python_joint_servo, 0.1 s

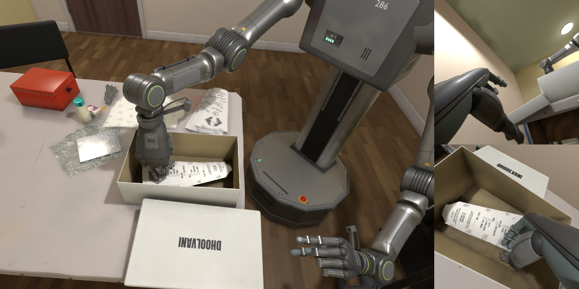R joints 70 4 32 20 -95 -31, 779 -102 776, -40 -31 -86, 56 66 -50, 12, tips 17 41 148, 25 70 149, 5 70 149, -15 71 145, -33 74 130. L joints 8 24 72 156 -53 -115, 658 321 738, 72 -67 -19, -25 0 -97, 77, tips 18 10 148, 25 -122 149, 7 -48 76, -12 -44 70, -25 -45 64. Torso joints 609. Camera 997 336 1367, -46 -49 -74, -78 62 7
right.servo_j([1.218, 0.064, 0.567, 0.354, -1.657, -0.533])
right.gripper.move(0.012)
right.move_thumb(0.017, 0.041, 0.148)
right.move_index(0.025, 0.070, 0.149)
right.move_middle(0.005, 0.070, 0.149)
right.move_ring(-0.015, 0.071, 0.145)
right.move_little(-0.033, 0.074, 0.130)
left.servo_j([0.142, 0.418, 1.259, 2.725, -0.921, -2.001])
left.gripper.move(0.077)
left.move_thumb(0.018, 0.010, 0.148)
left.move_index(0.025, -0.122, 0.149)
left.move_middle(0.007, -0.048, 0.076)
left.move_ring(-0.012, -0.044, 0.070)
left.move_little(-0.025, -0.045, 0.064)
torso.move(0.609)

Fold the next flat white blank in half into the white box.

right.servo_j([1.212, 0.060, 0.532, 0.355, -1.608, -0.546])
right.move_thumb(0.018, 0.040, 0.148)
right.move_index(0.025, 0.071, 0.149)
right.move_middle(0.005, 0.071, 0.149)
right.move_ring(-0.015, 0.072, 0.145)
right.move_little(-0.032, 0.074, 0.130)
left.gripper.move(0.076)
left.move_thumb(0.019, 0.010, 0.147)
left.move_index(0.025, -0.121, 0.149)
left.move_middle(0.007, -0.048, 0.077)
